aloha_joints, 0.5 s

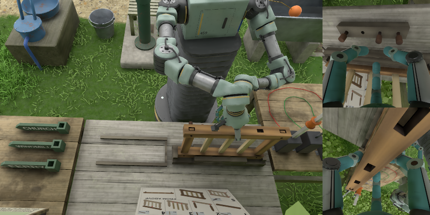R joints 100 15 -90 63 136 -97 -93, 623 -27 1065, 7 30 -95, -99 17 -2, 44, tips 0 -37 147, 24 13 145, -22 14 145. L joints 57 21 -68 111 87 -115 43, 490 22 857, 28 -18 -94, -29 92 -27, 35, tips 0 25 147, 22 -13 147, -22 -12 147. Torso joints 366. Base. Camera 948 -395 1849, -50 9 -86, 13 99 3
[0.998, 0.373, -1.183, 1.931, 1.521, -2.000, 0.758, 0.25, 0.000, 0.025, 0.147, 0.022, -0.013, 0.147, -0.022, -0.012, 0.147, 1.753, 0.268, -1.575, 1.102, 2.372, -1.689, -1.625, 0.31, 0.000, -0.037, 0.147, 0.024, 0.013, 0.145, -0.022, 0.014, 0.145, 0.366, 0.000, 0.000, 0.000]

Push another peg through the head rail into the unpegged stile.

[0.924, 0.376, -1.180, 1.906, 1.415, -1.933, 0.676, 0.25, 0.000, 0.026, 0.147, 0.022, -0.013, 0.146, -0.022, -0.013, 0.147, 1.755, 0.269, -1.574, 1.103, 2.373, -1.689, -1.624, 0.20, 0.000, -0.019, 0.141, 0.022, 0.004, 0.143, -0.021, 0.002, 0.142, 0.366, 0.000, 0.000, 0.000]
